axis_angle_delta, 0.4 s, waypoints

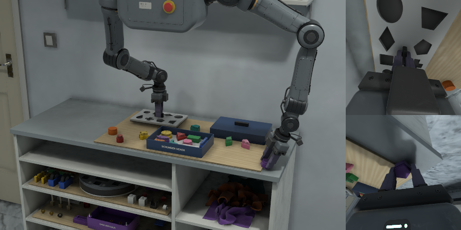R 129 -415 31, -1 37 -93, -74 -62 -24, 40. L 439 220 50, 0 0 -100, -100 0 0, 12. Base. Camera -1766 -760 928, 87 36 -34, 38 -92 1

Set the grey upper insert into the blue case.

right position: 0.0 0.0 0.0; gripper: 3.0
left position: -2.4 -2.0 5.8; rotation: -0.40 -0.78 0.48 0.1; gripper: 0.0
